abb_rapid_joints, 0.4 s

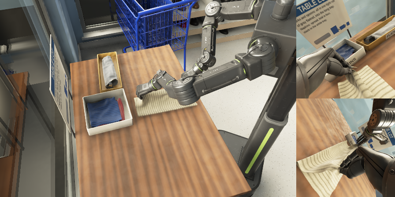R joints 74 14 -121 110 12 -57 75, 396 72 907, 22 -6 -97, 59 81 9, 0, tips 13 28 104, 18 39 104, 4 41 107, -11 38 102, -23 40 92. L joints 70 42 -108 89 16 -55 122, 604 233 907, 26 -14 -96, -84 -52 -15, 0, tips 13 -29 106, 19 -39 104, 4 -41 106, -11 -38 102, -23 -40 92. Torso joints 847. Base. Camera 127 1059 1906, 31 -60 -74, -90 -43 -3
T_ROB_R: MoveAbsJ [74.4,13.7,-120.7,110.1,12.0,-56.7,74.8], vmax, fine, tool0;
T_ROB_R: g_MoveTo 0.0;
T_ROB_R: Set_thumb [12.5,27.7,103.8];
T_ROB_R: Set_index [18.1,39.0,104.5];
T_ROB_R: Set_middle [4.0,41.2,107.0];
T_ROB_R: Set_ring [-10.7,38.2,102.4];
T_ROB_R: Set_little [-23.2,39.8,92.2];
T_ROB_L: MoveAbsJ [70.2,42.5,-107.7,88.7,16.4,-55.1,122.0], vmax, fine, tool0;
T_ROB_L: g_MoveTo 0.0;
T_ROB_L: Set_thumb [13.0,-29.2,106.2];
T_ROB_L: Set_index [18.5,-39.2,104.5];
T_ROB_L: Set_middle [3.8,-40.6,106.0];
T_ROB_L: Set_ring [-10.5,-38.1,101.7];
T_ROB_L: Set_little [-23.1,-40.1,91.7];
Set_torso [846.7];
Set_base [0.0,0.0,0.0];

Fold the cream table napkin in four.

T_ROB_R: MoveAbsJ [71.9,7.1,-116.0,112.3,15.5,-66.4,73.1], vmax, fine, tool0;
T_ROB_R: g_MoveTo 0.1;
T_ROB_R: Set_thumb [15.1,45.9,97.1];
T_ROB_R: Set_index [15.5,28.3,99.2];
T_ROB_R: Set_middle [4.2,32.0,101.9];
T_ROB_R: Set_ring [-10.7,38.1,102.3];
T_ROB_L: MoveAbsJ [73.3,53.5,-109.9,99.9,15.2,-55.3,121.6], vmax, fine, tool0;
T_ROB_L: Set_thumb [14.6,-56.2,95.8];
T_ROB_L: Set_index [16.1,-29.1,99.8];
T_ROB_L: Set_middle [4.1,-33.8,102.2];
T_ROB_L: Set_ring [-10.5,-38.4,101.7];
T_ROB_L: Set_little [-23.1,-40.8,91.7];
Set_torso [845.4];
Set_base [-0.1,0.0,0.0];
